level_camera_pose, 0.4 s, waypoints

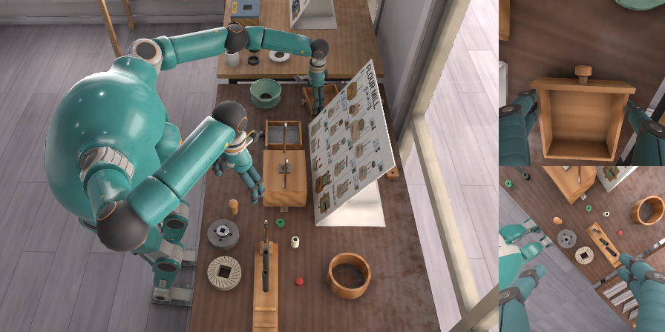R -61 874 631, 1 100 1, 79 0 -62, 107, tips 0 -63 145, 12 62 147, -12 62 146. L 214 1192 1272, 1 100 -1, -17 1 99, 112, tips 0 65 146, 12 -65 148, -12 -65 148. Base. Camera 1221, -3 79 62, 100 3 0
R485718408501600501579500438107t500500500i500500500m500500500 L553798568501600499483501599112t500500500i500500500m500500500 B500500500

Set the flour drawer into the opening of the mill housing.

R485718408501600501579500438108 L545783564501600500486500599098t500472502i500523502m500523502
